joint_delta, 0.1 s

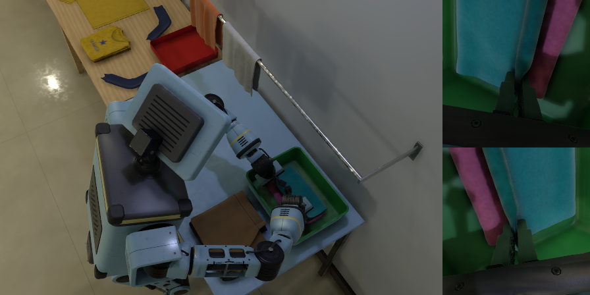R joints 97 17 -108 70 67 -50 -39, 623 -87 56, 39 11 -92, 88 24 40, 6. L joints 90 20 -98 83 49 -71 -2, 571 102 53, 39 10 -92, -89 -23 -40, 7. Torso joints 467. Base. Camera 107 -732 1730, 14 53 -84, 96 -27 -1

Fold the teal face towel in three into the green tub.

R505494511485567453448498 L501500519489567486460498 B500500500
